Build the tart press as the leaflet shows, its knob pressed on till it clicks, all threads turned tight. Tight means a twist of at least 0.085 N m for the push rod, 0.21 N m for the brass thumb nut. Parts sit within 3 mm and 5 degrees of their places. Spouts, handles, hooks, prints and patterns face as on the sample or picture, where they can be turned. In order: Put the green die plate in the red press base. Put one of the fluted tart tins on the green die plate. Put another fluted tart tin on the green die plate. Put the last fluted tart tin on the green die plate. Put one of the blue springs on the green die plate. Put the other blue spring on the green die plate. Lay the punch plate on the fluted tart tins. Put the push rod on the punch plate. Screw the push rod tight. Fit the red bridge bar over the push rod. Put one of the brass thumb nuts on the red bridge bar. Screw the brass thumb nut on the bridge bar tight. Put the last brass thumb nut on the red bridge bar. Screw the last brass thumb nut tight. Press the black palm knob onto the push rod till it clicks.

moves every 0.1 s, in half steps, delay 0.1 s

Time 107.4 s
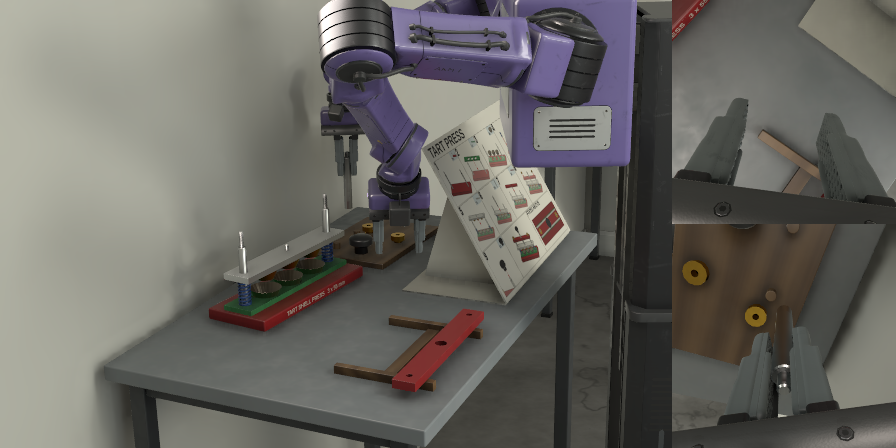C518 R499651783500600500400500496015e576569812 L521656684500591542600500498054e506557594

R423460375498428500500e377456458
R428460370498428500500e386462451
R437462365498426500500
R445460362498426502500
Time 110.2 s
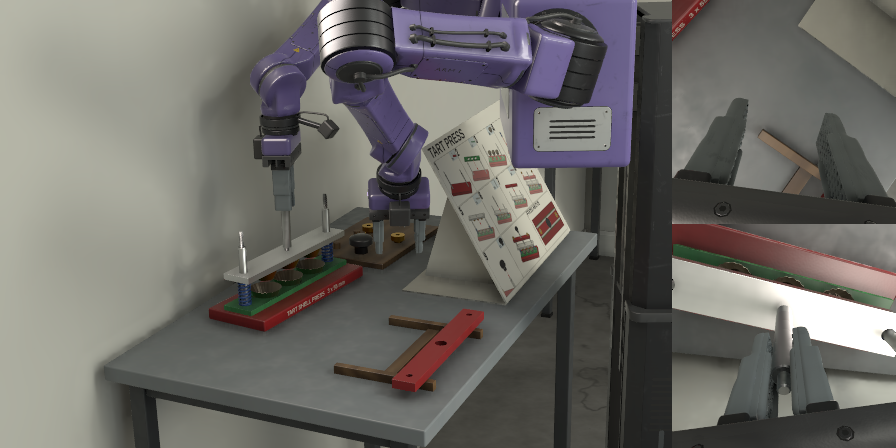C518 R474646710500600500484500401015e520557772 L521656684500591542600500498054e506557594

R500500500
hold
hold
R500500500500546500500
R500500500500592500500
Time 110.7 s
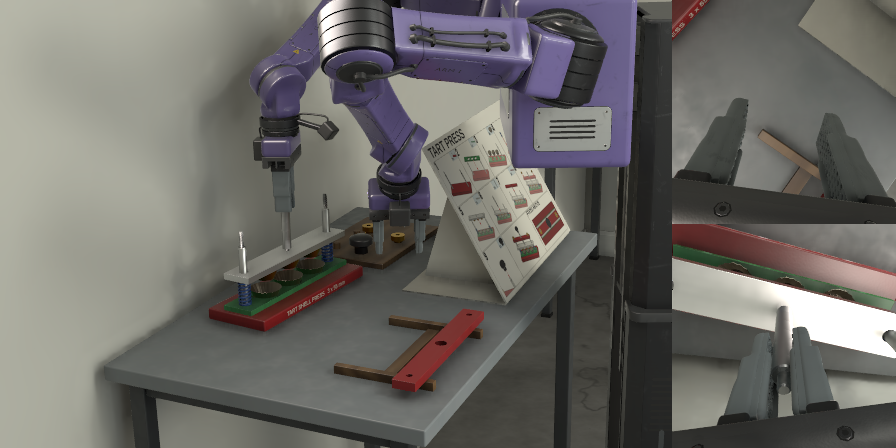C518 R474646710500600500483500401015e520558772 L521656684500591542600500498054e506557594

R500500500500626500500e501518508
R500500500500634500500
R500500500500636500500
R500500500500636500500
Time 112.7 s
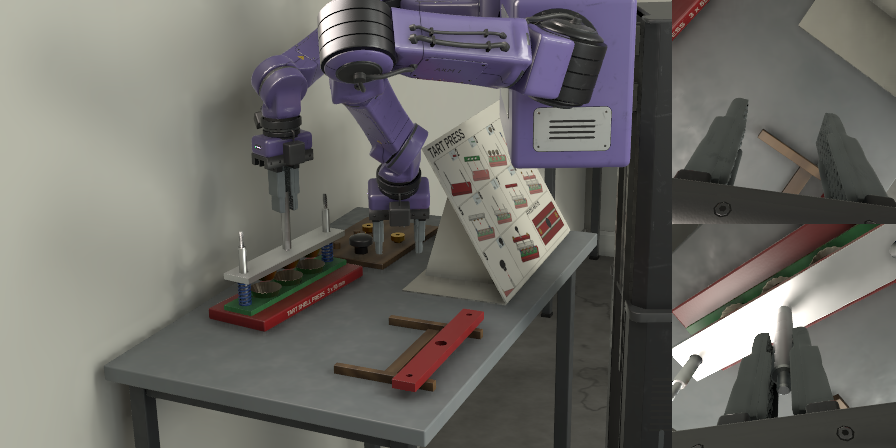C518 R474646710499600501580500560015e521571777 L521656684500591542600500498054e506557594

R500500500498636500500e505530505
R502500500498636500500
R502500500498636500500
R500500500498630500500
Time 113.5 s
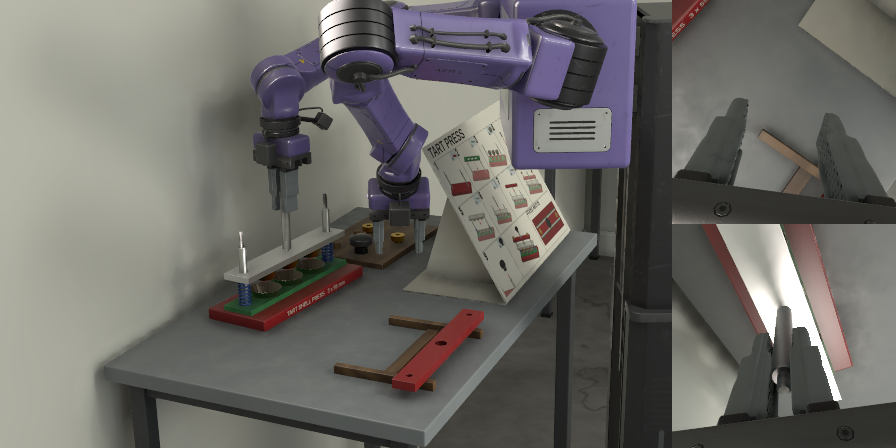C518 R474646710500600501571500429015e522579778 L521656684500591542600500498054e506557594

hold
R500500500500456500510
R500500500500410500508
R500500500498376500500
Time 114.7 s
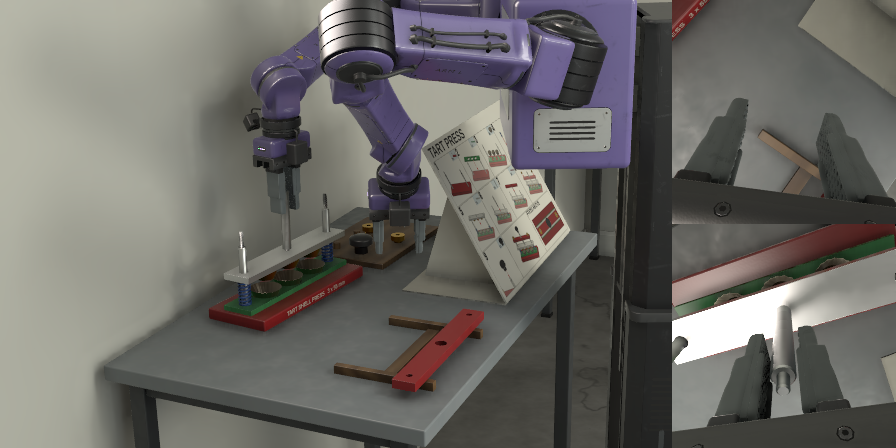C518 R474646710500600500557500582023e521570776 L521656684500591542600500498054e506557594

R500498500498364500500
R500500500498364500500
R500498500500364500500
R500500500500364500500e497490494
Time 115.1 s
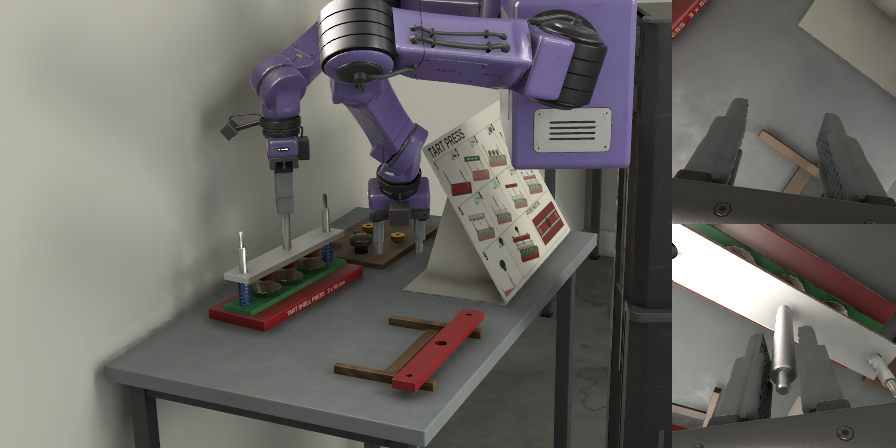C518 R474646710500600500479500598023e521567776 L521656684500591542600500498054e506557594

R500500498500364500500
R500500500500366500500
R500500500500366500500
R500500500500364500500
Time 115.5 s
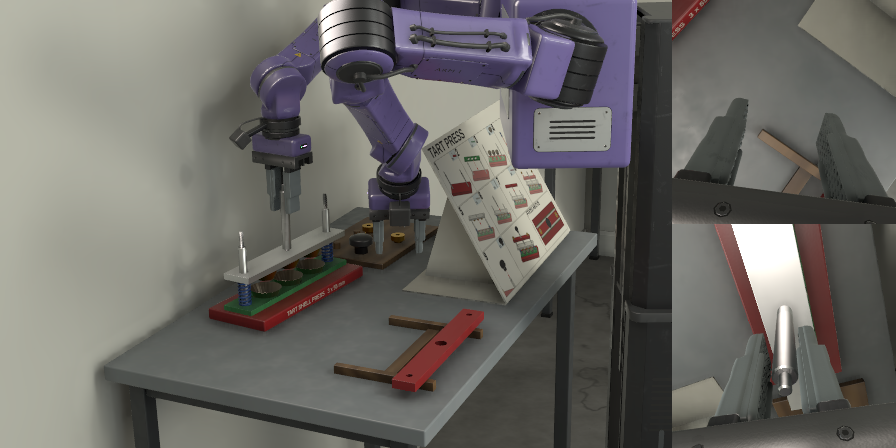C518 R474646710500600500420500560023e520564775 L521656684500591542600500498054e506557594

R500498500498364500500
R502500500500364500500
R502498500500364500500
R500500500500364500500
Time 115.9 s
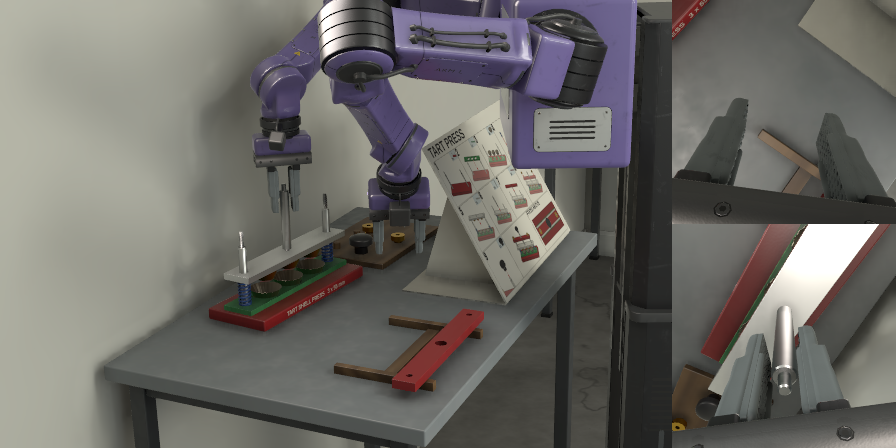C518 R474646710500600500404500473023e520561774 L521656684500591542600500498054e506557594

R500500500500364500500
R500500500500364500500
R500500500500372500477
R500500500500408500500
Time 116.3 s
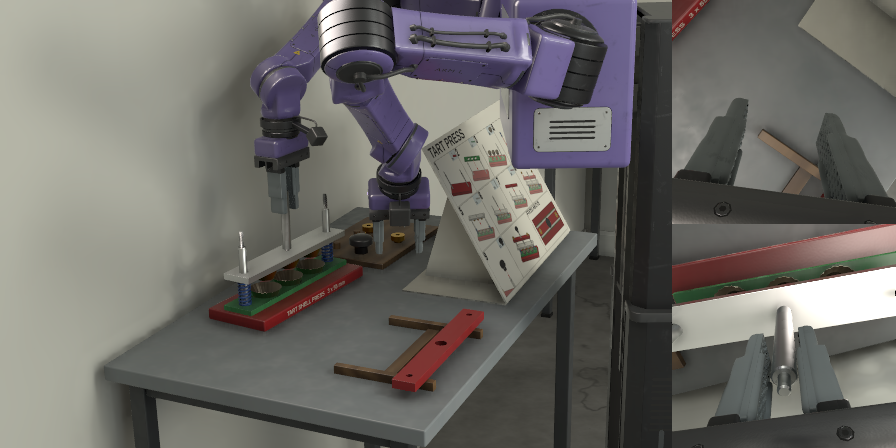C518 R474646710500600500454500411023e520559773 L521656684500591542600500498054e506557594

R500500500500456500500
R500500500500526500500
R500500500500584500500
R500500500500622500500
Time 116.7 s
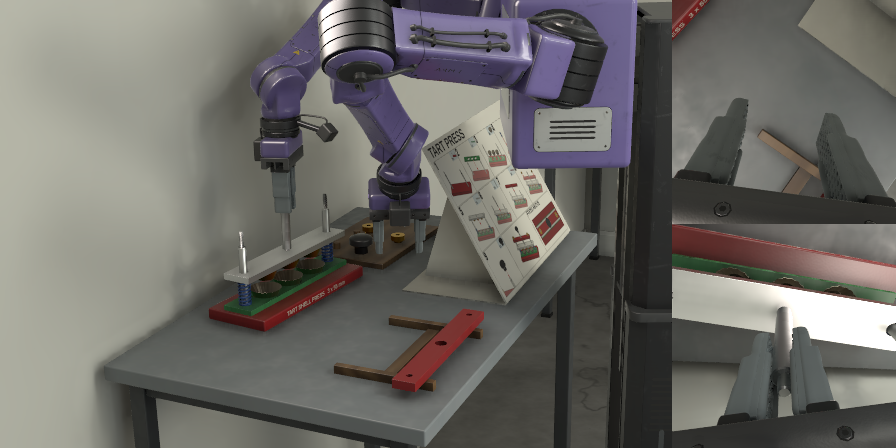C518 R474646710500600500477500403015e520558772 L521656684500591542600500498054e506557594

R500500500500634500500e501518508
R500500500500636500500
R500500500500636500500
R500500502500636500500
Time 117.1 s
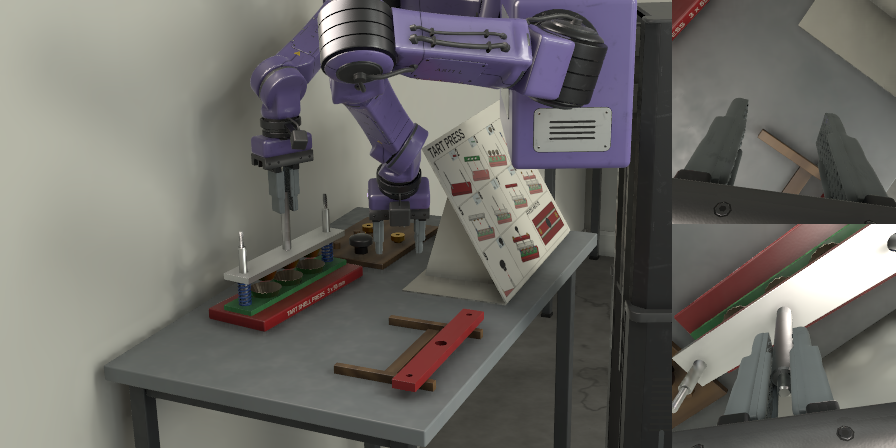C518 R474646710500600500411500454015e520561773 L521656684500591542600500498054e506557594

R500500502500636500500
R500500502500636500500
R502500502500638500500
R502500502500638500500
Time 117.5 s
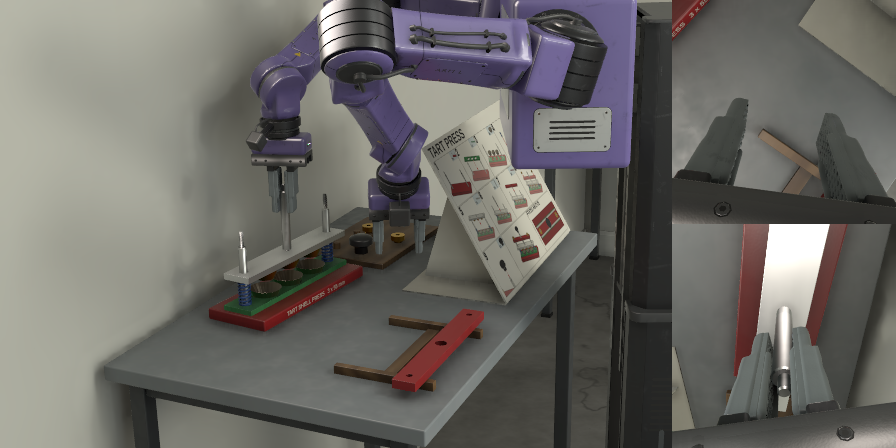C518 R474646710500600500406500533015e520563774 L521656684500591543600500498054e506557594

R502500502500636500500
R502500502500636498500
R502500502500636498500
R502500502500636500500e503522508
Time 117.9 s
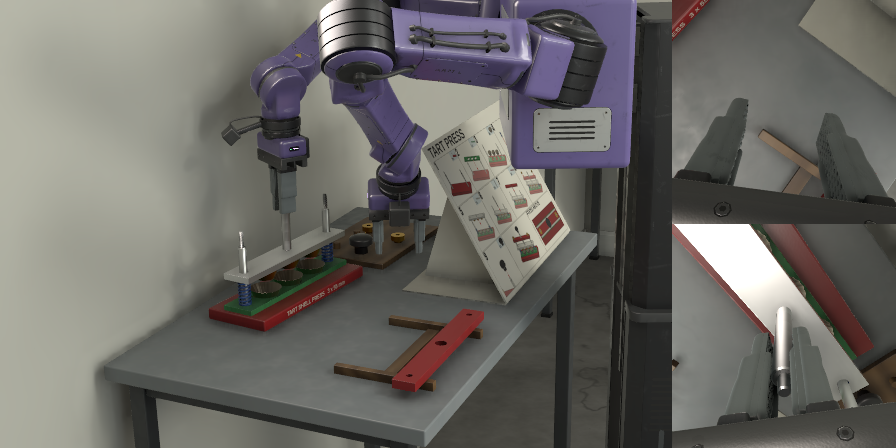C518 R474646710500600500460500592015e520565775 L521656684500591542600500498054e506557594

R502500500500636500500
R502500500500636500500
R502500500498636500500
R502500500498636500500
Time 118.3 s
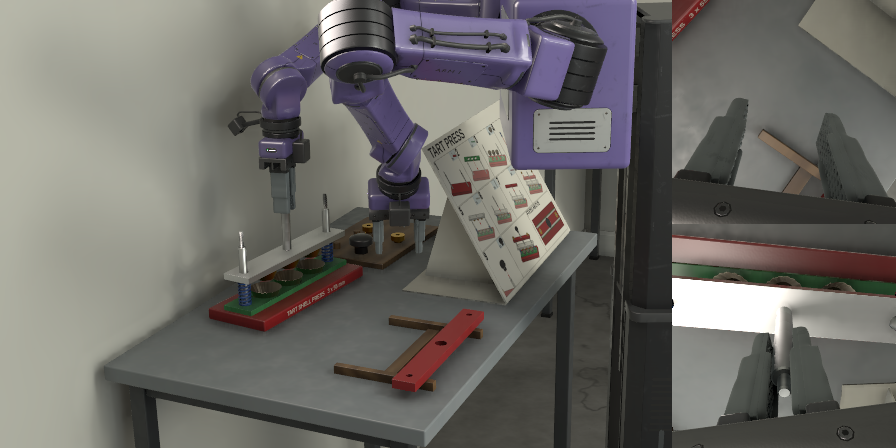C518 R474646710499600501540500592015e521569776 L521656684500591542600500498054e506557594

R502500500498638500500
R502500500498638498500
R502500500498636498500
R500500500498636500500
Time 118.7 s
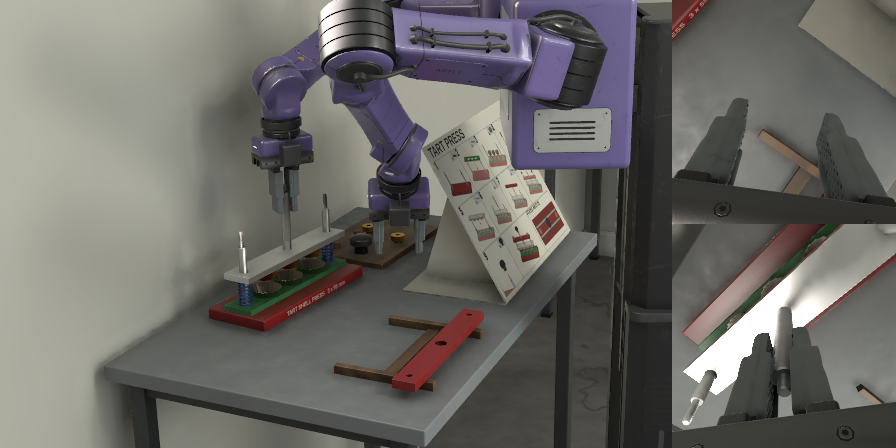C518 R474646710500600501595500532015e521572777 L521656684500591542600500498054e506557594

R502500500500636500500e504530503
R500500498500636500500
R500500500500628500500
R500500500500590500500
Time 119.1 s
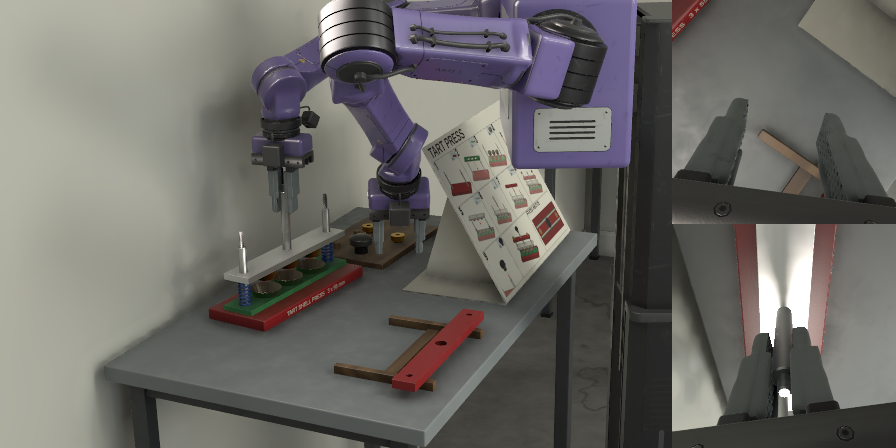C518 R474646710500600501588500453015e522577777 L521656684500591542600500498054e506557594

R500500500500548500500
hold
hold
hold
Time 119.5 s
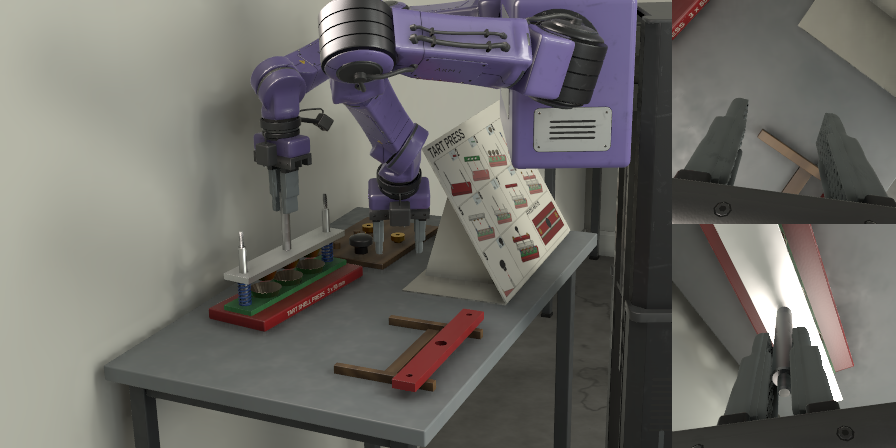C518 R474647710500600500570500429015e522579778 L521656684500591542600500498054e506557594

R500500498500454500510
R500500498500408500508
R500500500500374500500
R500498500500366500500
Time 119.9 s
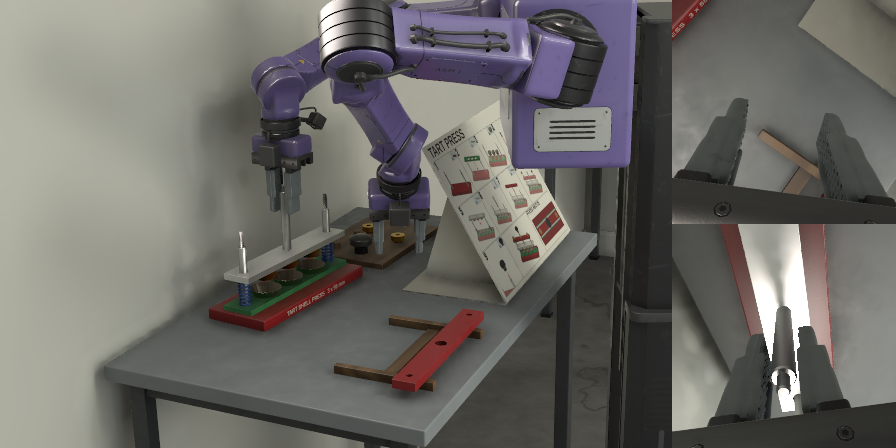C518 R474647710500600500584500446023e522578777 L521656684500591542600500498054e506557594

R502498500500364500500
R500498500500364500500
R500500500500364500500
R500500500500366500500
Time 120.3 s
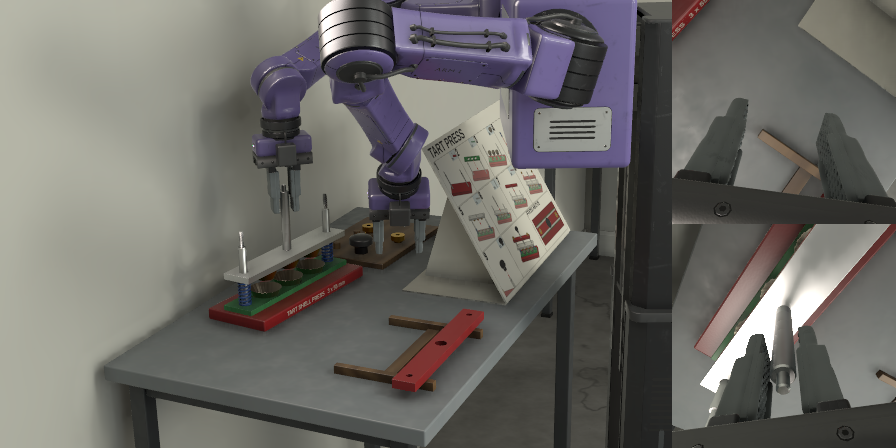C518 R474646710500600500597500524023e521573777 L521656684500591542600500498054e506557594

R500500500500364500500
R500500500500364500500
R500500500500364500500
R500500500498364500500
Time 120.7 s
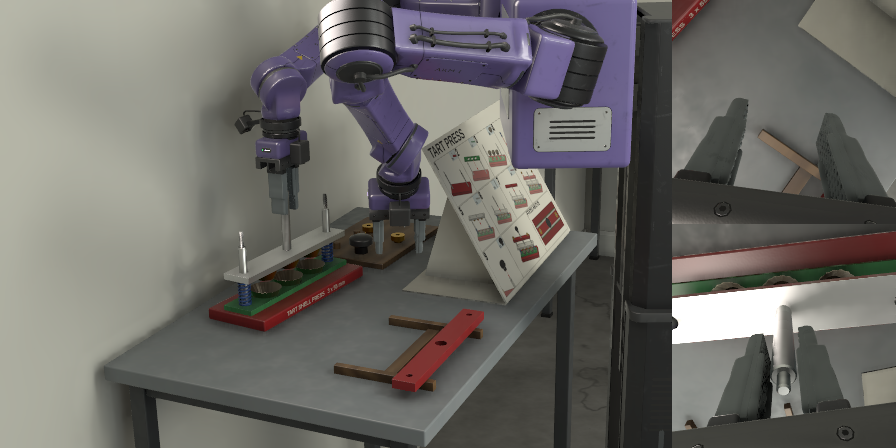C518 R474647710500600501539500592023e521569776 L521656684500591542600500498054e506557594

R500498500498364500500
R500498500500364500500
R500500500500366500500
R500500500500364500500e500490498
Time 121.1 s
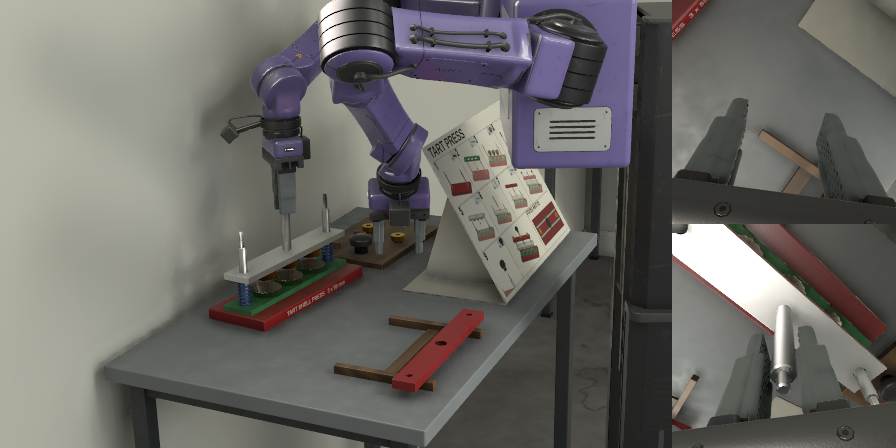C518 R474646710500600500460500592023e520566775 L521656684500591542600500498054e506557594

R502500500500364500500
R500500500500364500500
R500500500500364500500
R500500500500366500500
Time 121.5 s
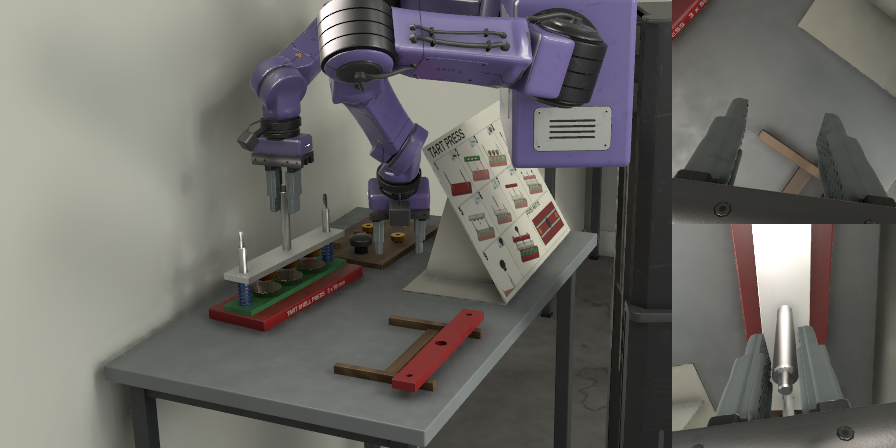C518 R474647710500600500406500533023e520564775 L521656684500591542600500498054e506557594

R500500500500364500500
R500500498500364500500
R500498500500364500500
R500498500500364500500
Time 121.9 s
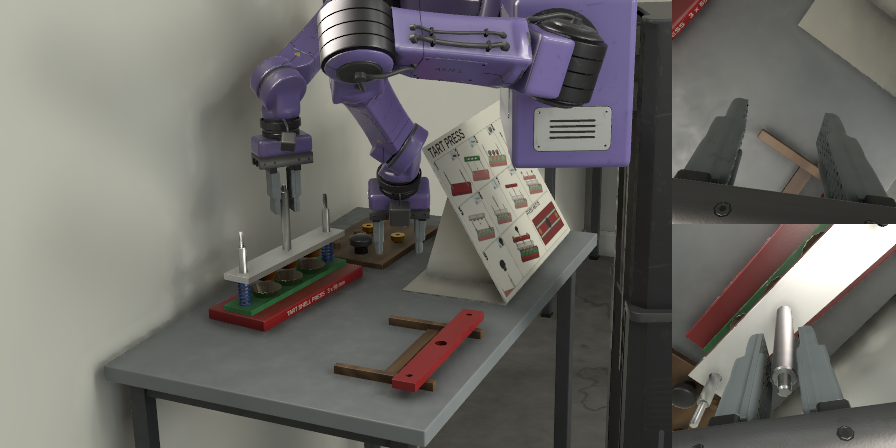C518 R474647710500600500411500454023e520561773 L521656684500591542600500498054e506557594

R502500500500364500500
R500500500500372500477
R502500500500408500500
R500500500500456500500
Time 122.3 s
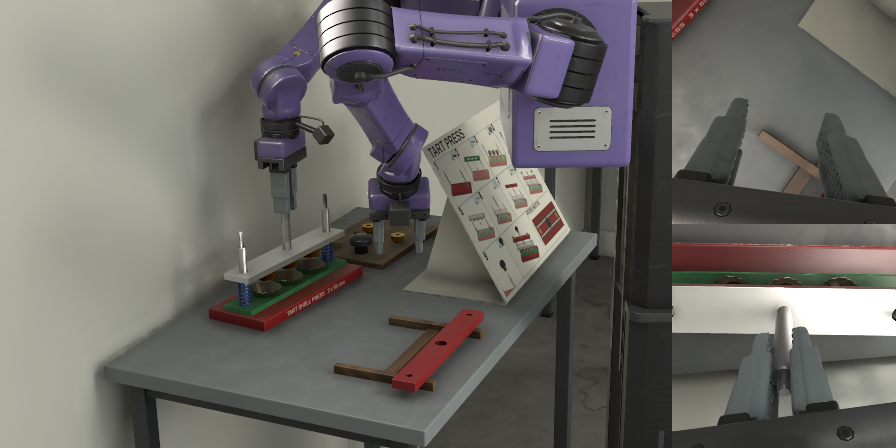C518 R474646710500600500470500405015e520558772 L521656684500591542600500498054e506557594

R500500500500526500500
R500500500500584498500
R500500500500622498500
R500500500500634500500
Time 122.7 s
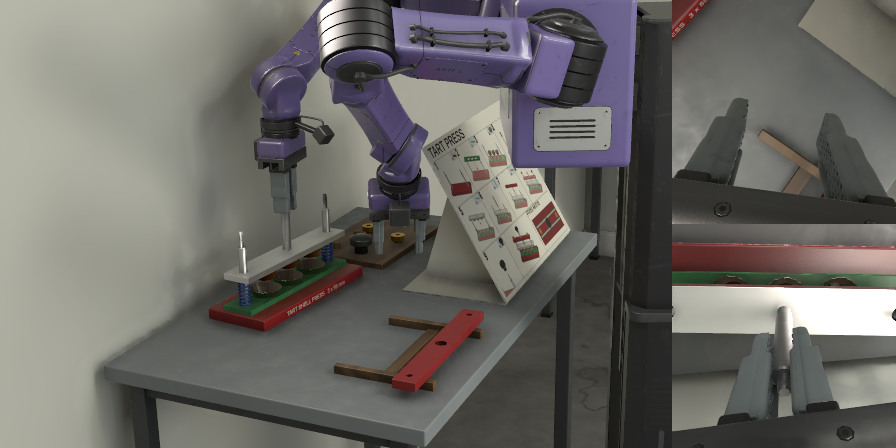C518 R474646710500600500463500407015e520558772 L521656684500591542600500498054e506557594

R500500500500636500500e501518508
R500500500500636500500
R500500500500636500500
R500500500500636500500
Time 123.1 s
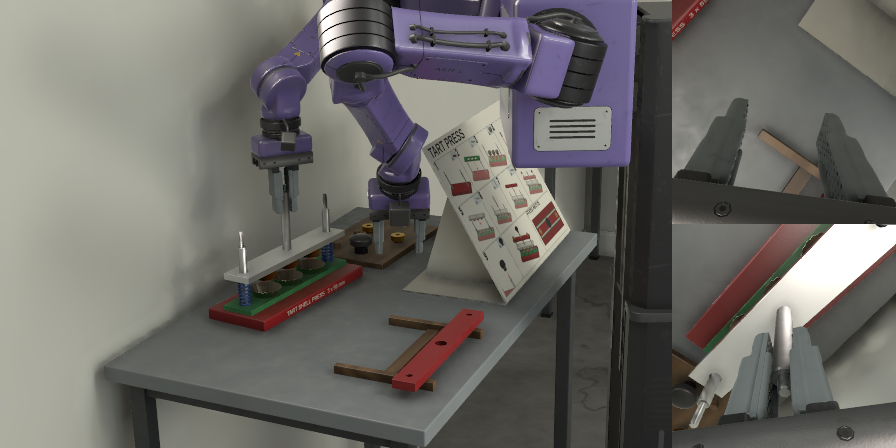C518 R474647710500600500407500463015e520561773 L521656684500591542600500498054e506557594

R502500500500636500500
R502500502500636500500
R502500502498636500500
R502500502498638500500
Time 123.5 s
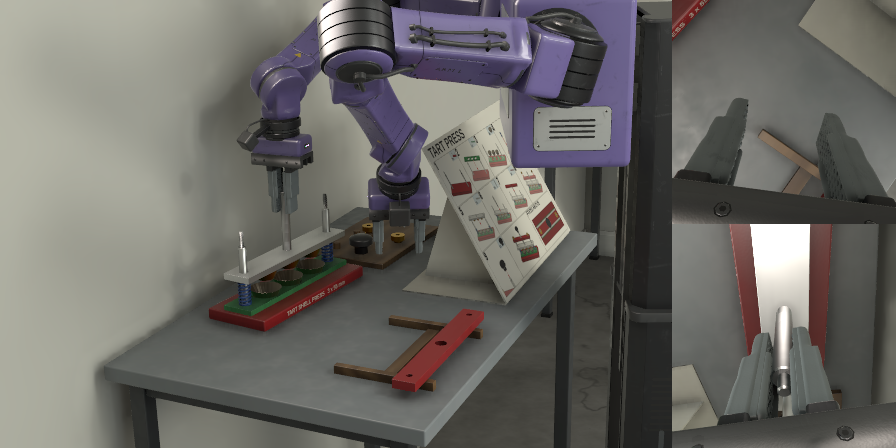C518 R474647710500600500414500552015e520563774 L521656684500591542600500498054e506557594

R502500502498638500500
R502500500498636500500
R502500500498636500500
R502500500498636500500e503524508
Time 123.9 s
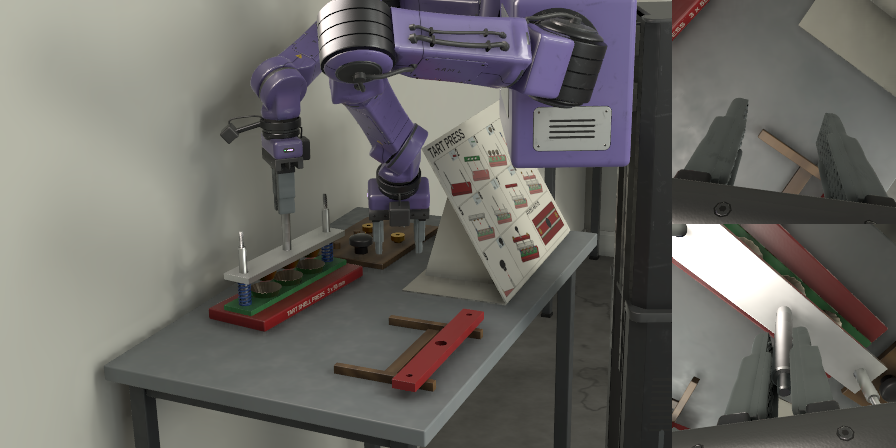C518 R474647710499600500480500598015e520566775 L521656684500591542600500498054e506557594

R502500500498636500500
R502500500498636500500
R500500500498636498500
R500500500498638498500
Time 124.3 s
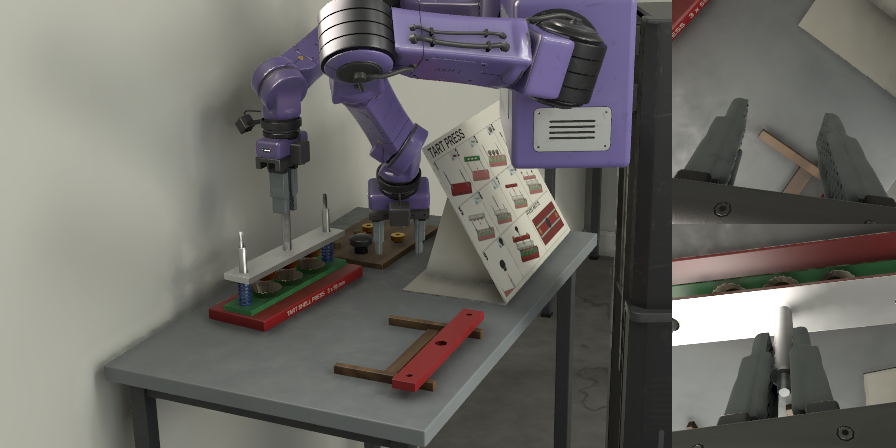C518 R474647710499600501558500582015e521569776 L521656684500591542600500498054e506557594

R500500500498638498500
R502500500500636500500
R502500500500636500500
R502500500500636500500e504532503
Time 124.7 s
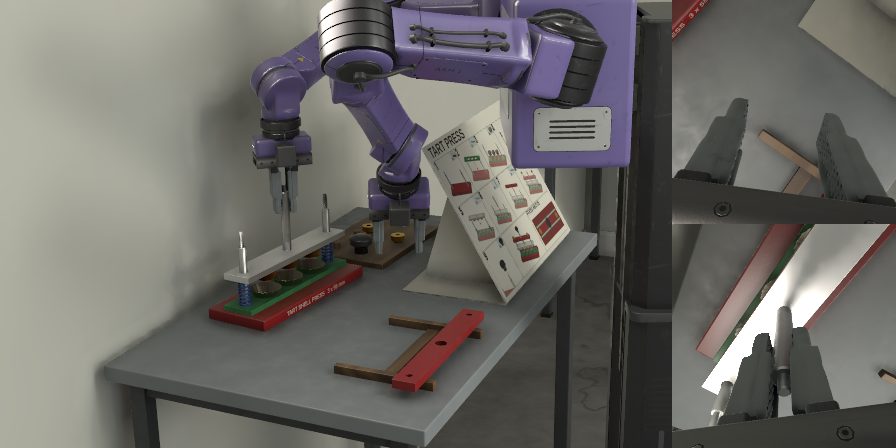C518 R474647710500600500599500513015e521573777 L521656684500591542600500498054e506557594

R500500500500636500500
R500500500500628500500
R500500500500592500500
hold
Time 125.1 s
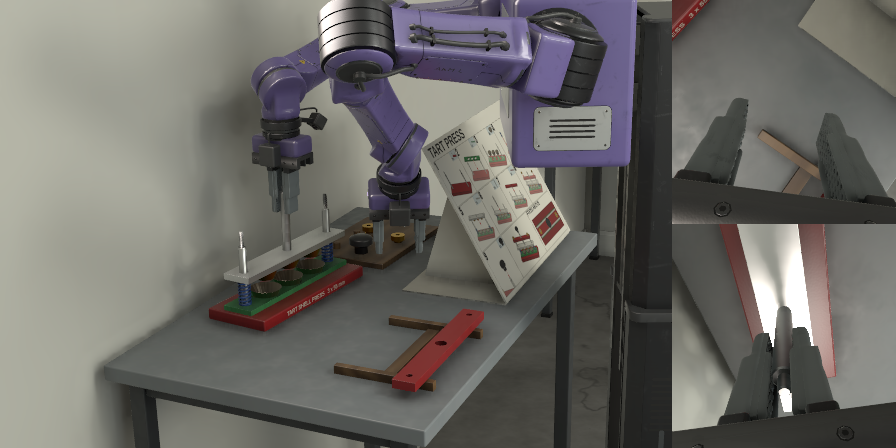C518 R474647710500600500579500438015e522578778 L521656684500591542600500498054e506557594

hold
hold
R500500500500500500500
R500500500500492500510
R500500500500454500508
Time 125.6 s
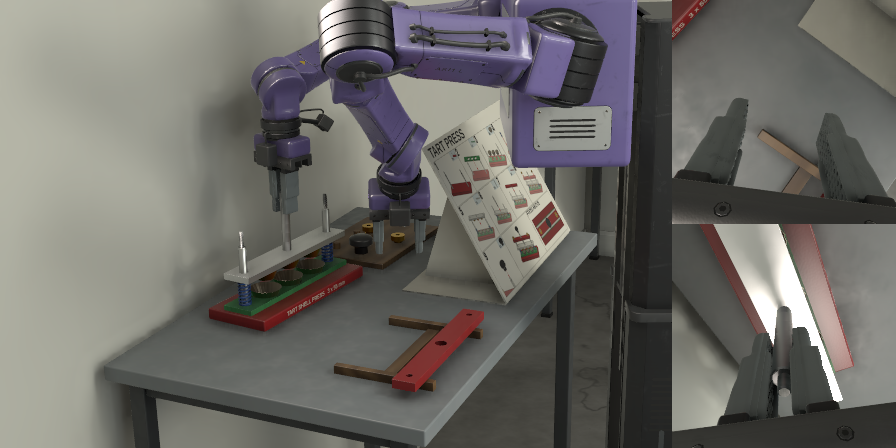C518 R474647710500600500571500429015e522579778 L521656684500591542600500498054e506557594

R500500500500410500500
R500500498500380500500
R500500498500368500500
R500500500500366500500
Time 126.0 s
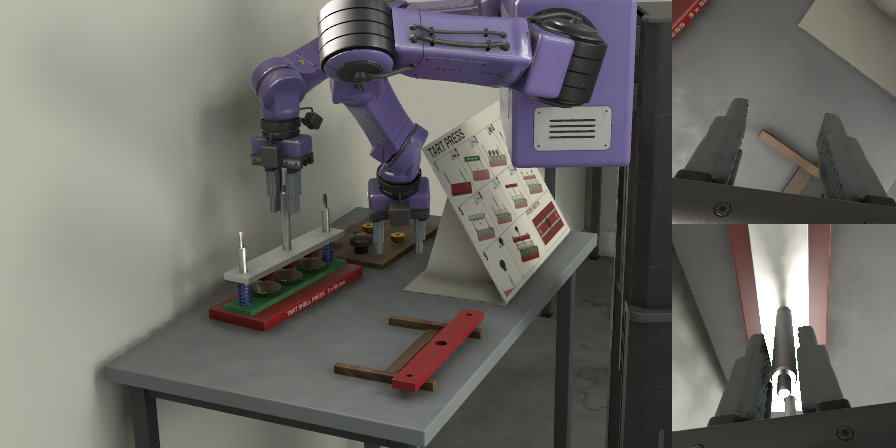C518 R474647710500600500593500464023e522577777 L521656684500591542600500498054e506557594

R500498500500364500500
R500498500500364500500
R502500500500364500500
R500500500500364500500
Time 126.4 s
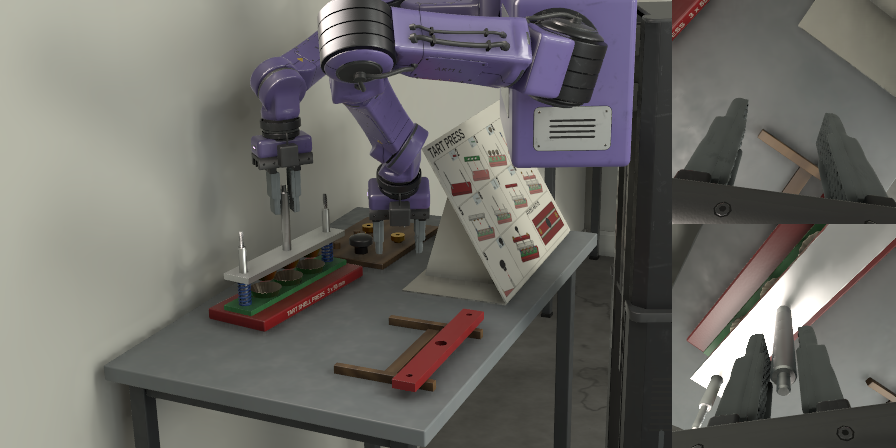C518 R474647710500600500590500543023e521572777 L521656684500591542600500498054e506557594

R500500500500364500500
R500498500500364500500
R500500500498364500500
R500500500498364500500
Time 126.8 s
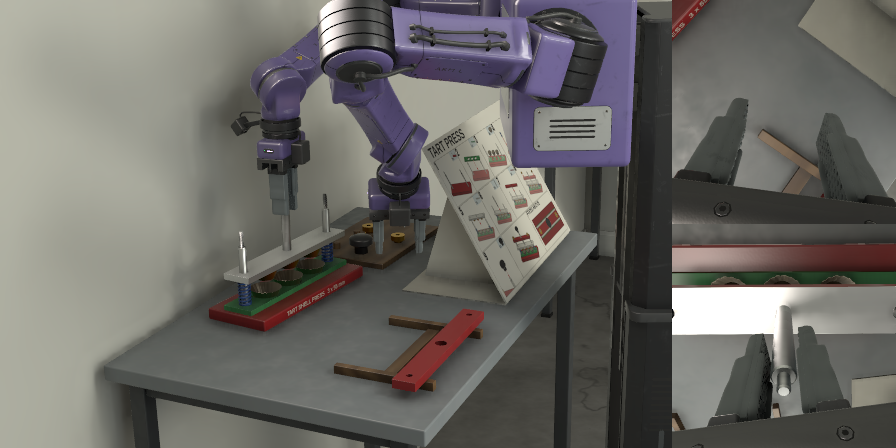C518 R474647710500600500530500595023e521568776 L521656684500591542600500498054e506557594

R500500500500364500500
R500498500500364502500
R500498500500364500500
R502500500500366500500
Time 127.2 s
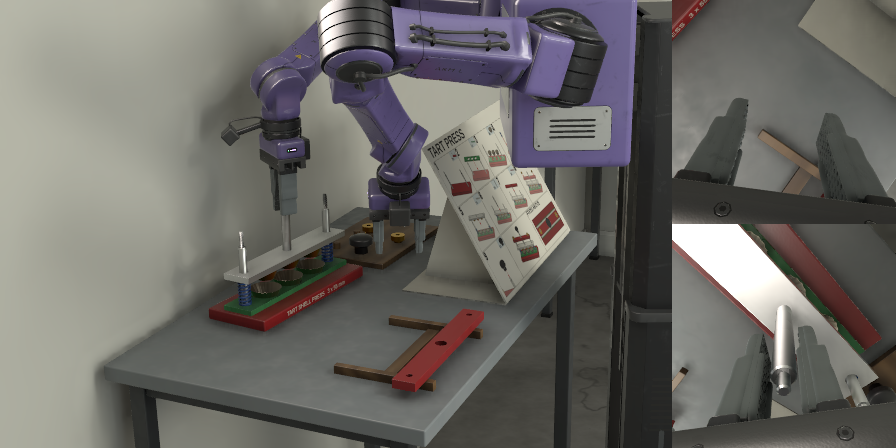C518 R474647710500600500451500587023e520565775 L521656684500591542600500498054e506557594

R500500500500366500500e500494498
R500500500500364500500
R500500500500364500500
R500500500500364500500
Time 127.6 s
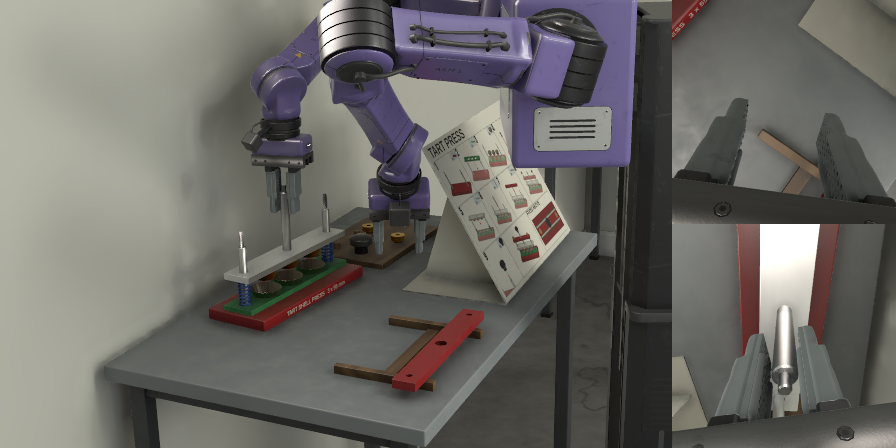C518 R474647710500600500406500534023e520563774 L521656684500591542600500498054e506557594

R500500500500364500500
R502498500500364500500
R500498500500364500500
R502500500500364500500
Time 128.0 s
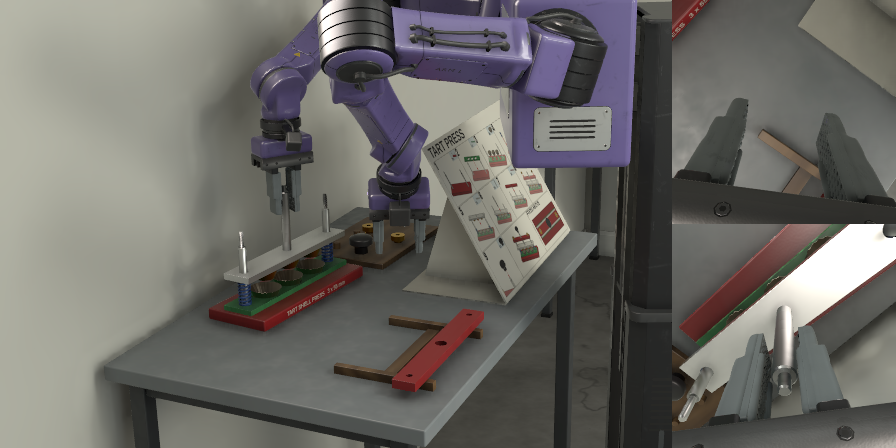C518 R474647710500600500416500445023e520560773 L521656684500591542600500498054e506557594

R500500500500372500477
R500500500500408500500
R500500500500456500500
R500500500500526500500
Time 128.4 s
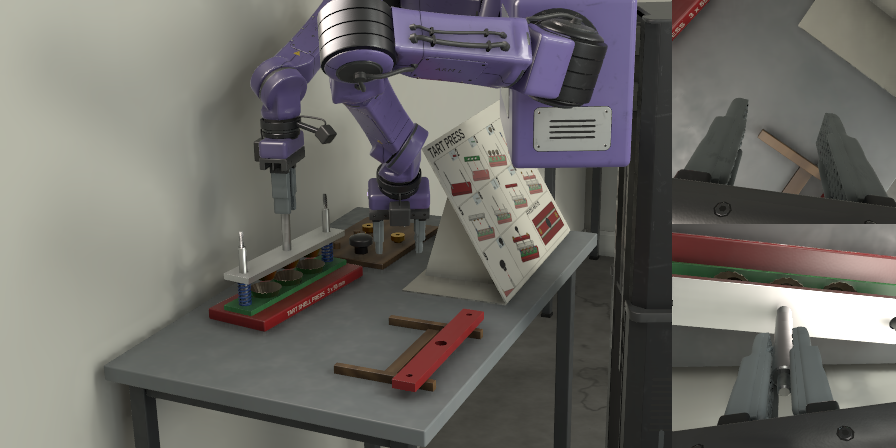C518 R474647710500600500476500403015e520558772 L521656684500591542600500498054e506557594

R500500500500584500500
R500500500500622498500
R500500500500634500500
R500500500500636500500
